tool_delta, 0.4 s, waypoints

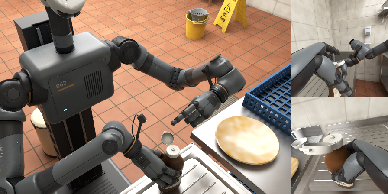R 90 736 488, 66 69 30, 41 1 -91, 43, tips 17 17 124, 26 76 125, 6 77 124, -15 75 121. L 114 615 583, -73 67 -16, 25 48 84, 71, tips 17 13 122, 29 -105 124, 6 -44 75, -13 -40 67. Camera 840, 0 67 75, 100 -1 0

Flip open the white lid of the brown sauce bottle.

R500500499500500500487t500503500i500499499m500500500 L499509478500500500499t500500500i500500500m500500500r500501500
